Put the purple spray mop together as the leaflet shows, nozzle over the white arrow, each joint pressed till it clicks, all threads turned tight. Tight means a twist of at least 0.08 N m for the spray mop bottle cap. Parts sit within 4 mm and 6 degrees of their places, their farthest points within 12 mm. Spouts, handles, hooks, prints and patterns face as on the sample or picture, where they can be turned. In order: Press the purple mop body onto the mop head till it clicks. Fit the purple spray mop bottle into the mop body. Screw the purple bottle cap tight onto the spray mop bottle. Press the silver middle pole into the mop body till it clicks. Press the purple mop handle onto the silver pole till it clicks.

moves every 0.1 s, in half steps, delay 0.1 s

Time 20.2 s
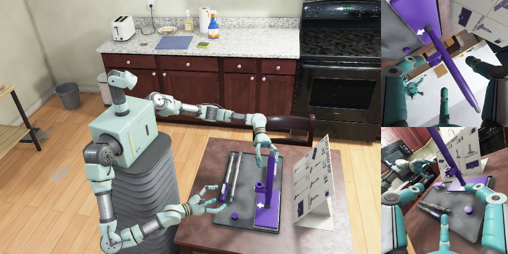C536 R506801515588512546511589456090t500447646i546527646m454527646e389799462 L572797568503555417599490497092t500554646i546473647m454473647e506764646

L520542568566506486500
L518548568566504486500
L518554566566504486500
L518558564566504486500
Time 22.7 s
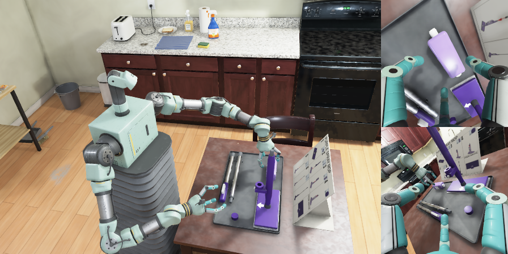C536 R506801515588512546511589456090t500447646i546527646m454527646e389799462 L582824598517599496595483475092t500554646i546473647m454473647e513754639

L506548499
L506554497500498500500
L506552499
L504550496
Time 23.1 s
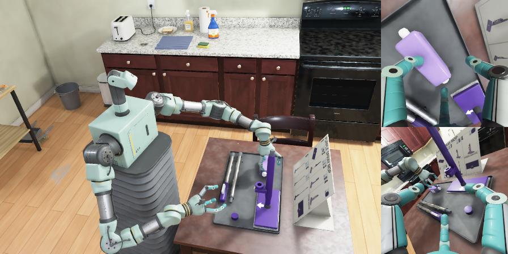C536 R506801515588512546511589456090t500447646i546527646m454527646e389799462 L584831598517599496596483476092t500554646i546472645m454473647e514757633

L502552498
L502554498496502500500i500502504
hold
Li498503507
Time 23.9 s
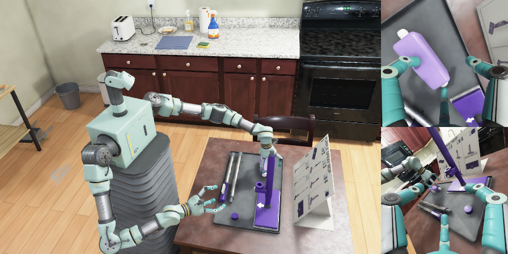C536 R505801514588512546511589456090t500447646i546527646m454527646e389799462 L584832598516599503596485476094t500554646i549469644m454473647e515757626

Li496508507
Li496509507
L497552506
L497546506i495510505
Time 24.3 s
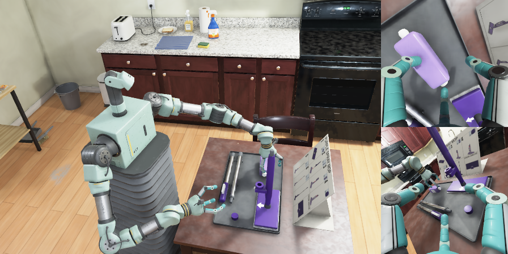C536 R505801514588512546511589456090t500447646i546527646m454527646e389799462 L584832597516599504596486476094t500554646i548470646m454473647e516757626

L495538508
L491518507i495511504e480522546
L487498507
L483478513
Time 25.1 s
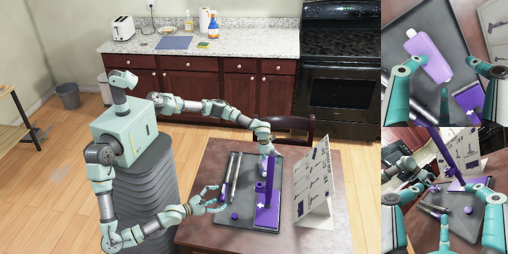C536 R507801515588513547510589456090t500447646i546527646m454527646e389799462 L580827601517599498596483478087t500554646i543481650m454473647e511755643

L465518533498492500500i504493497
L482540522
L495550512
L502550504
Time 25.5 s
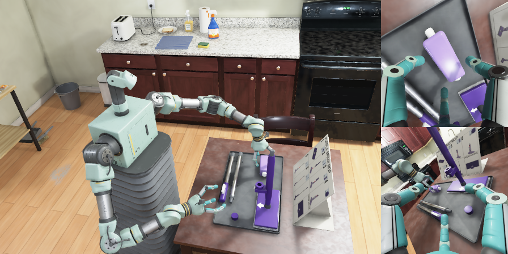C536 R506801515588512546511589456090t500447646i546527646m454527646e389799462 L575830607517598497597483482091t500554646i547474647m454473647e508758648

L504544500
L502532498
L500520498
L498508498
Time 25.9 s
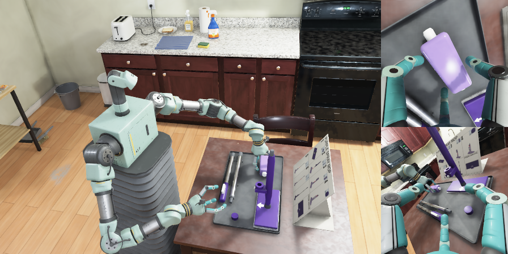C536 R506801515588512546511589456090t500447646i546527646m454527646e389799462 L576838607517598497597483482092t500554646i547474647m454473647e508761645

hold
hold
L498498500
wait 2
Lt500495500i497501500m503502500
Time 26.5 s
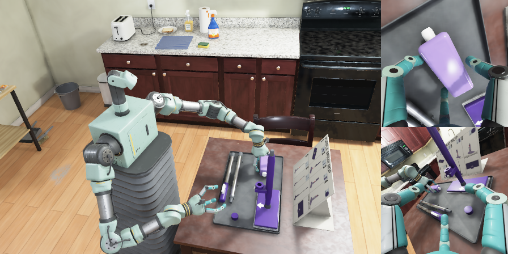C536 R506801515588512546511589456090t500447646i546527646m454527646e389799462 L576839607517598497597483482092t500554646i547474647m454473647e508761644

Lt500488500i490505500m510506500
Lt500488500m510506500
Lt500488500i490506500m510506500
Lt500499500i499501500m501501500
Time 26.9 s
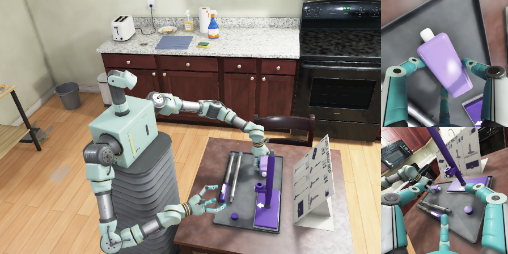C536 R506801515588512546511589456090t500447646i546527646m454527646e389799462 L576839607517598497597483482074t500545647i539477647m462477647e508761644

Lt500482496i477514493m522514493
Lt500464487i458525478m542526478
Lt500452476i448531462m551531462
Li460529467m541529467
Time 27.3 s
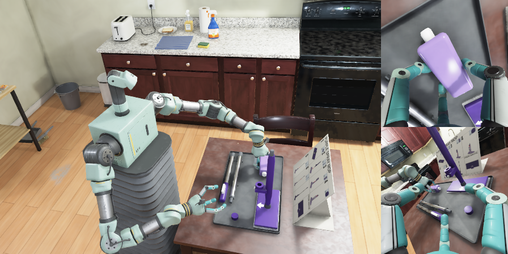C536 R506801515588512546511589456090t500447646i546527646m454527646e389799462 L576839607517598497597483482045t500544646i513480640m487480640e508761644

L498490500t500449474i472529473m529529473
L496482498500498500500t500453479i484525485m517526485
L492470495t500459484i489522491m511522491
L487458491498496502500t500465488i495519495m505519495
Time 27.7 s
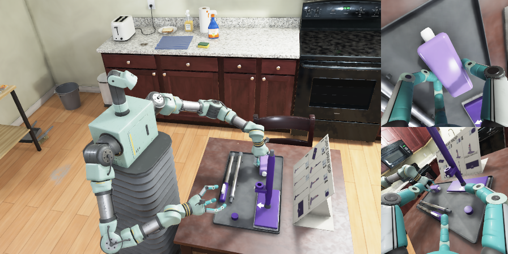C536 R506801515588512546511589456090t500447646i546527646m454527646e389799462 L576837607517599497597483482041t500543646i506480639m494480639e508761645

L474446482494492501500t500471492i502516498m498516498
L460438470492488503500t500478495i509511502m491512502
L440434454488484505500t500484497i515508504m485508504
L423432439486482505500t500487498i517506505m483506505
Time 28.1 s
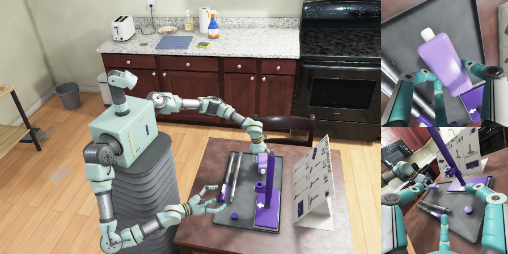C536 R506801515588512547511589456090t500447646i546527646m454527646e389799462 L570828602516599494598484489043t500544647i510480640m491480640e507757650

L404434425483478507500t500488499i517505505m483505505
L393438416481476508500i509505502m491506502
L390440406479474508500t500483497i496509497m504509497
L394442400479474508500t500476494i484514491m516514491
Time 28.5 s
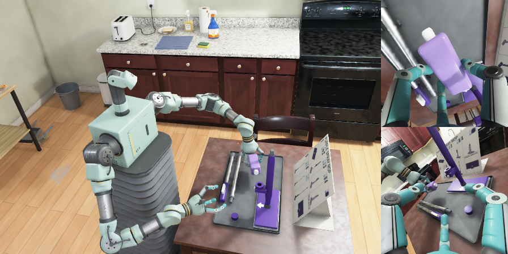C536 R506801515588512546511589456090t500447646i546527646m454527646e389799462 L554818588513598486599487504052t500544647i521479644m480479644e505756654

L403446393479474508500t500470491i485518491m515518491
L412448384479474510500i487517492m513517492
L425452375479474510500t500472492i492516495m509517495
L434454368479472508500t500474493i494515496m506515496
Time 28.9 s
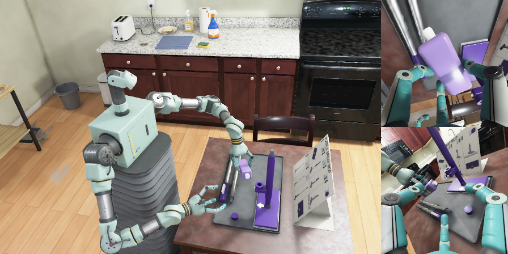C536 R506801515588512546511589456090t500447646i546527646m454527646e389799462 L539809569512596476598493521048t500543647i517480643m483480643e507759649

L440456362479472508500t500475493i495514497m505515496e521542403
L444458360477472508500t500477494i497513498m503514497e519538395
L448458365477474508500t500478495i498512498m502514498e521522397
L453462375479476508500t500479495i499512498m500513498e523504406
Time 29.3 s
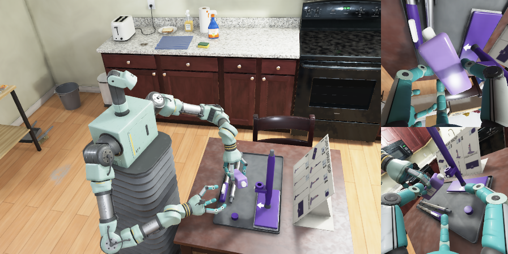C536 R506801515588512546511589456090t500447646i546527646m454527646e389799462 L529802545512593466593502537049t500544647i518480644m483479644e510765632

L459466394483480507500m500513498e521492418
L466474413488482505500t500480495i500511498m499512498e514494429
L475480440490488503500e509496449
L481486460492492501500m500513498e507494468
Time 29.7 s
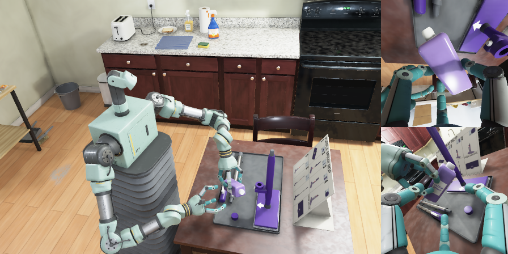C536 R506801515588512546511589456090t500447646i546527646m454527646e389799462 L523798529513591460588508547050t500544647i518480643m482479644e513764620

L492490481t500477494i497513497m503515496e504496482
L495494491t500474493i494515496m506516495
Li493516496m507517495
L498498502t500473492i493516495m507517495
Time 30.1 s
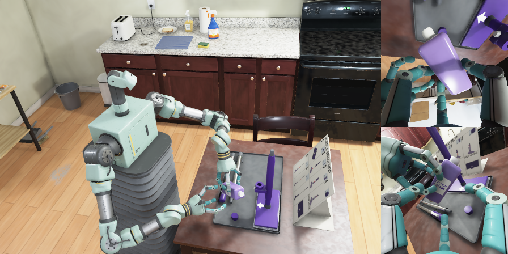C536 R506801515588512546511589456090t500447646i546527646m454527646e389799462 L522797526513590458587509548049t500544647i518480643m482480643e514763618

Li494516495m506517495
Lt500475493i496515496m504516496
Lt500476494i498514497m503515497
Lm502515497
L500498504
Li499514497
hold
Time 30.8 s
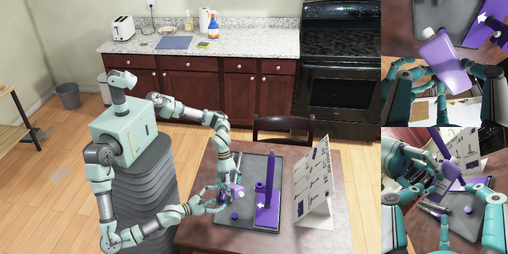C536 R506801515588512546511589456090t500447646i546527646m454527646e389799462 L522797526513590458587509548049t500544647i518480643m482480643e514763618

hold
Li497515497m503516497
Lt500475493i496516496m504517496
R502498504
R509498507500502500500
R523500514
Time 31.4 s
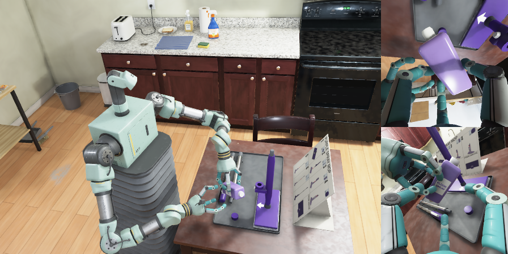C536 R506801515588512546511589456090t500447646i546527646m454527646e389799462 L523797526513590458587509548049t500544647i518481643m482480643e514763619

R538502523500504502500
R553504531 Lt500473493i496516496m504517495
R565506536 Lm505518495
R565506536
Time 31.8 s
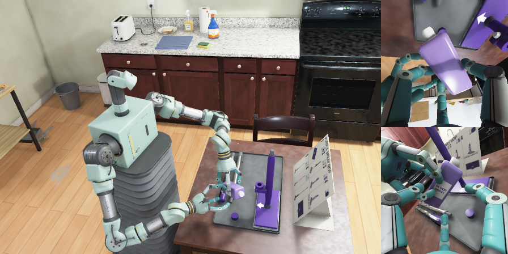C536 R513802518588513545509589456090t500447646i546527646m454527646e397802469 L523797526513590458587509548049t500544647i518481643m482481643e514763618

R559504533500502500500 Lm504518495
R544504526
R531500517
R517500510
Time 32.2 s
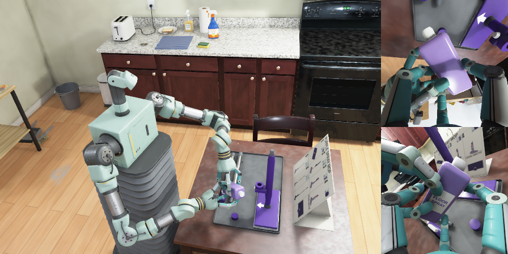C536 R523804524589513544509589456090t500447646i546527646m454527646e405803475 L523797526513590458587509548049t500544647i518481643m482481643e514763618

hold
hold
hold
Rt500504500i496497500m504497500
Rt500512500i489494500m511494500 Li497516497
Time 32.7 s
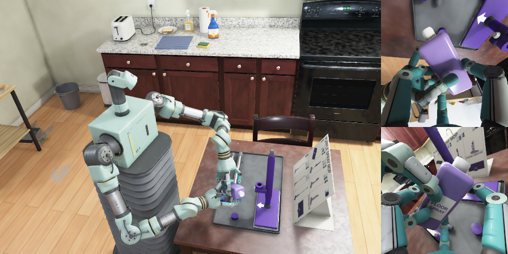C536 R525804524589513544509589456088t500447647i545526646m455526646e406803475 L523797526513590458587509548049t500544647i518481643m482481643e514763619

Rt500512500i490494500
Rt500512500i490494500m510494500
Rt500507498i491494498m510493498 Lm503518496
Rt500526492i469481487m531480487 Lt500474493i498516497m502518496
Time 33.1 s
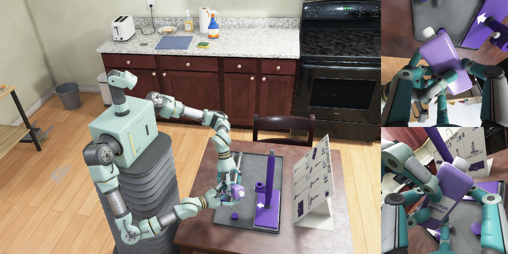C536 R525804524589513544509589456069t500456647i536522647m464523647e406803475 L523797526513590458587509548049t500545647i518481643m482481643e514763619

Rt500542481i453471470m547470470
Rt500547476i455469466m545469466 Lt500475493i500515497m501517496
Rt500553470i466468470m535467469
Rt500549476i482468482m518468481
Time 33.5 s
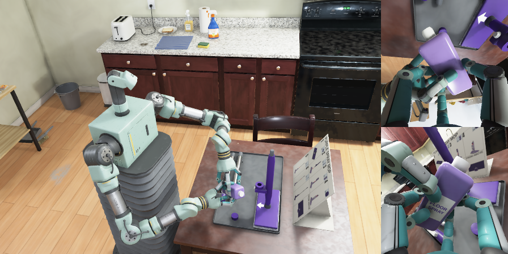C536 R525804525589513544509590456040t500457646i506520638m493520638e407803475 L522797526513590457587510547049t500545647i518481643m482481643e514763619

Rt500545481i496470492m505470491 Lt500469491i494518495m507520494
Rt500540485i504472497m496472496 Lt500464488i490521493m511522492
Rt500534489i513475500m488475500 Li489521492m512523491
Rt500528493i517480502m484479502 Lt500466488i490521492m511522491
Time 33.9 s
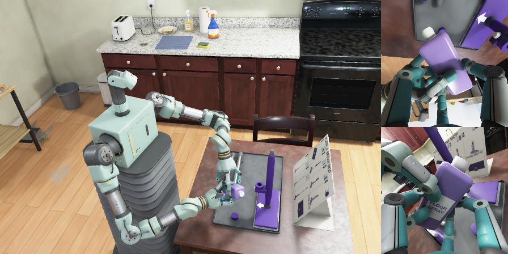C536 R525804524589513544509589456041t500456646i508519640m492519640e407803475 L523797526513590458587510548048t500545647i517481643m482481643e514763619

Rt500538486i516479501 Lt500474493i491513495m510514494
Rt500551474i502470492m499470492 L498498500t500491499i498505499m503505499
Rt500560461i486464479m514464479 L496496500t500501500i501500500m499500500
Rt500558465i486463479m513463479 L496494502t500502500i502499500m498500500
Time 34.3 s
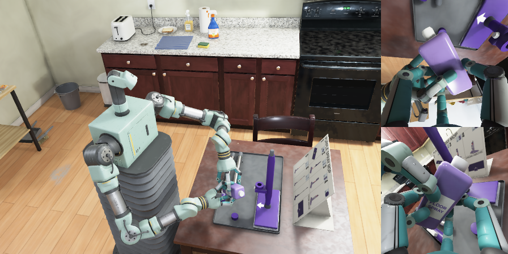C536 R525804524589513544508589456041t500456646i510518641m490518641e406803475 L523797526513590458587509548050t500546647i518480643m483480643e514763619

Rt500553471i488463480m511463480 L496492502t500503500i503499500m496499500
Ri490463481m510463481 L498488504t500503500i504499500m495499500
L495482508t500511499i522491502m478491502
Ri491465482m509465482 L493470513t500509499i523494503m477494503
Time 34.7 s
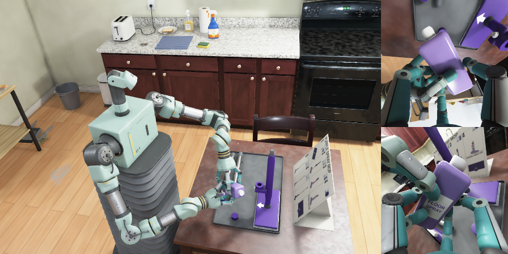C536 R525804525589513544509589456040t500452646i509515640m491515641e406803475 L522795527513590458587509548062t500551647i524478644m476478644e514762619

L492458519t500504500i519496503m481496503
R494496495496498498500 L494444524504500500500t500497500m491500501
R493496491492498495500i492466483 L495438530506502503500t500494500i504501500
R488494479487498491500 L505438531512506503500i502501500m498501500
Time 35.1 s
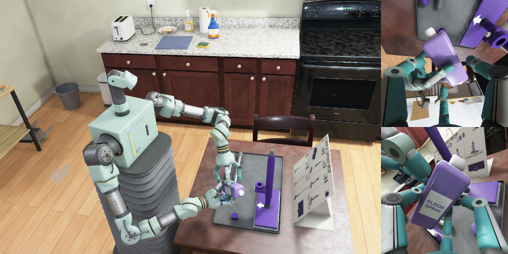C536 R525804524589513545510589455039t500452646i509515640m490515641e406803474 L522787531513590459587509548086t500553647i543474647m457474646e516757621

R483492470481496486500 L513446529518510504500t500498500
R476490458472494479500 L522464522526514504500
R472488449464492473500 L525492512530516505500
R467486439457492468500 L526528498532518507500
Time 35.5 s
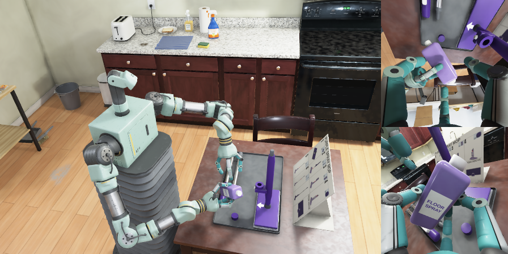C536 R522803518589510545520579443039t500452646i509515640m490515641e404798465 L525781536508595470590505542086t500551647i544475647m456475646e520747620

R464484431453490464500 L525560486532518505500
R460484426449490463500i492466484m509466483 L518590476530516505500
R461484424447488461500 L509612469526512504500
R460484426447490461500 L499630462520510504500
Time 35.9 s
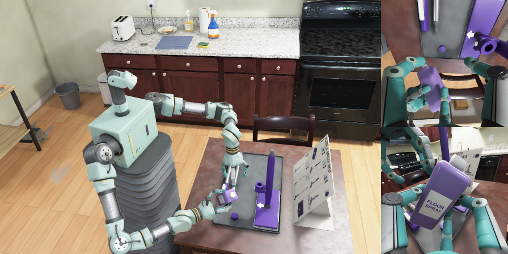C536 R516801506588505548538553425039t500452646i509515640m490515641e400787450 L529795532503599487594502534086t500551647i544475647m456475646e520747610

R462484428449490461500 L494638459516508501500
R464484435453490466500 L492634459514508501500e476552428
R467486441457490468500e492436453 L491622463512508501500e476544430
R472486449462492473500 L491602469510506501500
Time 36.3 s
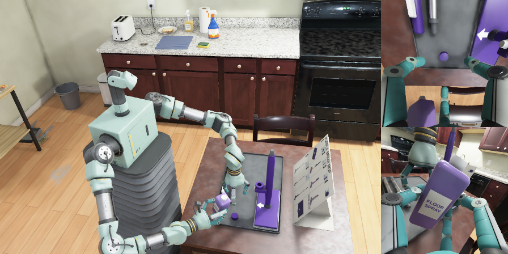C536 R510798494585501552551520416039t500451646i509514640m490514641e397775439 L528818526500600496596501530086t500551647i544475647m456475646e517756598

R477490460470494477500m509468484 L494580475508504501500
R484492472477496484500 L493558483
R489494483485496491500 L497538492502502498500
R495494491492498495500 L496518498
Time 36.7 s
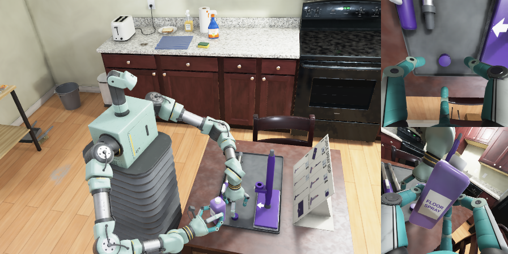C536 R507797487584500555555501416039t500451646i508514640m490514641e395770436 L527830522500600500596500528086t500551647i544475647m456475646e513761590

hold
L500498502500500500500
hold
hold
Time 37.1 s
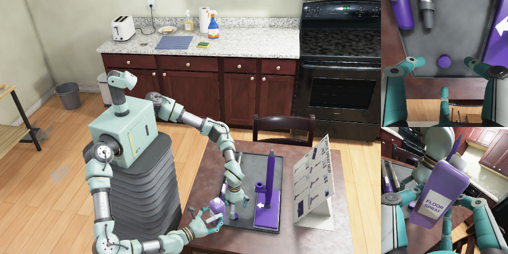C536 R507797487583500555555500417039t500451646i508514640m490513641e395769435 L527831522500600501596500527086t500551647i544475647m456475646e513761590

hold
hold
R499498506
R499498508
hold
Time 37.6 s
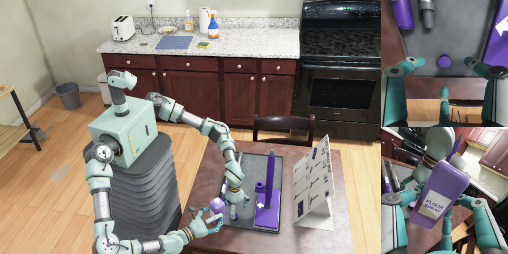C536 R507797487583500555555500417039t500450646i508514640m490513641e395770435 L527831522500600501596500527086t500551647i544475647m456475646e513761590

R499496506
Rt500558471i493468485
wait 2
Re512490497
Re519480492
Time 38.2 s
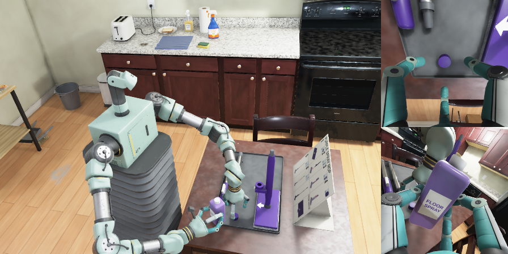C536 R507797487583500555555500417039t500451646i508514640m490513641e395770436 L527831522500600501596500527086t500551647i544475647m456475646e513761590

Re525468486
Re529464487
Re533460487
Re535458487
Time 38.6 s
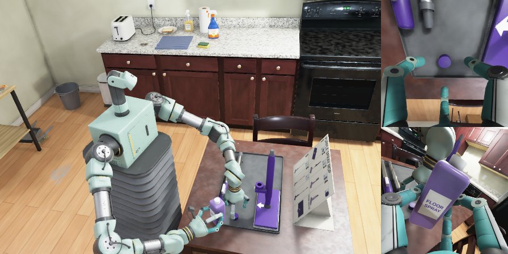C536 R507797487583500555555500417039t500451646i508514640m490513641e399764433 L527831522500600501596500527086t500551647i544475647m456475646e513761590

Re539458489
Re541458492
Re545454494
Re547454496
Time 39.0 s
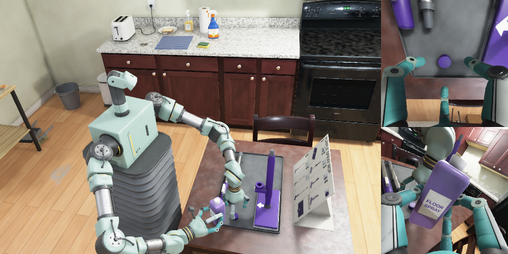C536 R507797487583500555555500417039t500451646i508514640m490513641e405757431 L527831522500600501596500527086t500551647i544475647m456475646e513761590

Re550454498
Re550452500
Re556452505
Re548460506
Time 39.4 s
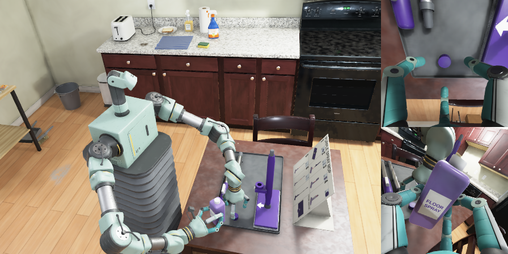C536 R507797487583500555555500417039t500451646i508514640m490513641e413748431 L527831522500600501596500527086t500551647i544475647m456475646e513761590

hold
hold
hold
hold
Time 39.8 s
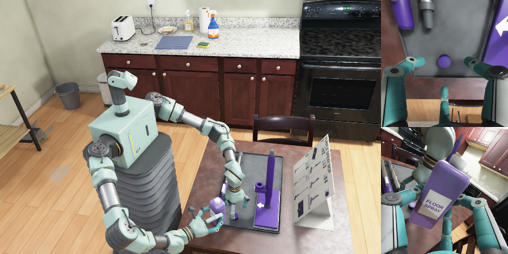C536 R507797487583500555555500417039t500451646i508514640m490513641e416745431 L527831522500600501596500527086t500551647i544475647m456475646e513761590

L498506502t500494500i495503500m505503500
L498516502t500488500i490506500m511506500
L498534502t500488500i490506500
L498546502498500500500
L498554504t500488497i484509496m515509496
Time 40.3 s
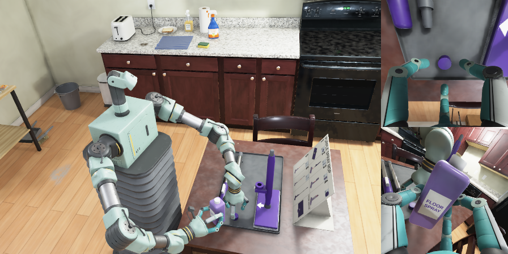C536 R507797487583500555555500417039t500451646i508514640m490513641e416745431 L527836521500600501596500527063t500539647i535480647m466480647e511764589

L498552504t500497500i497501500m502502500e487518487
L500538504t500487497i485509496m515509496
L500526502t500502502i503498502m497498502
Lt500502501
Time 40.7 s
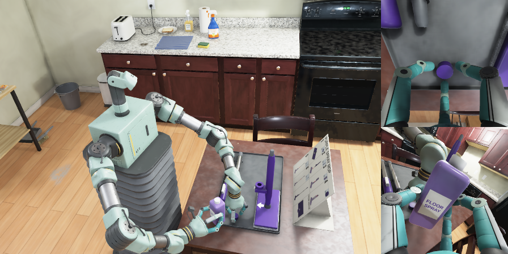C536 R507797487583500555555500417039t500451646i508514640m490513641e416745431 L527844522500600500596500527039t500529645i523487645m477487644e510766588

Li507496502
hold
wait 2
L498498504t500496500i496502500m504502500
Lt500489500i490506500m510506500
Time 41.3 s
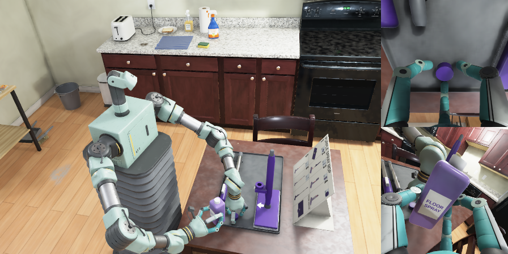C536 R507797487583500555555500417039t500451646i508514640m490513641e416745431 L527845522500600500596500527053t500534647i530483647m470483647e509767588

Lt500489497i486508495m515508495
Lt500498500i498501500m502501500
Lt500498499i497502499m503502499
Lt500480492i477513488m523513488
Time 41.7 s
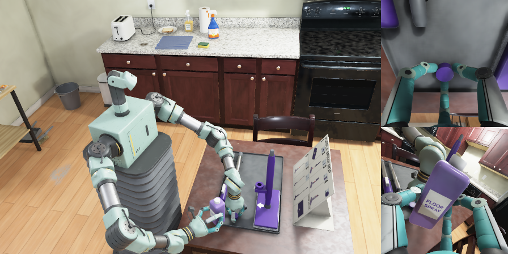C536 R507797487583500555555500417039t500451646i508514640m490513641e416745431 L527845522500600500596500527035t500526646i522487645m478487646e509767588

Lt500464479i459524467m541524467
Lt500459471i455526454m545526454
L500494502i456526456m543526456
L500486502t500462473i458526459m541524459
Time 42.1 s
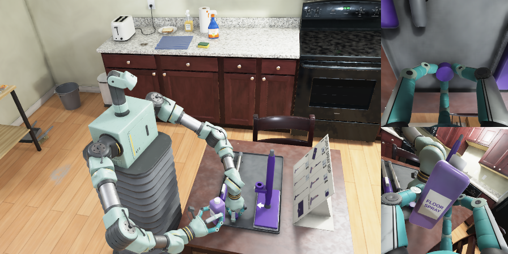C536 R507797487583500555555500417039t500451646i508514640m490513641e416745431 L527845522500600500596500527028t500523645i518487644m482489644e509767588

L500472502t500463475i460527461m541524461
L498450502500496500500
L498426502500494500500t500463474i459528459m541525459
L500396504500490500500
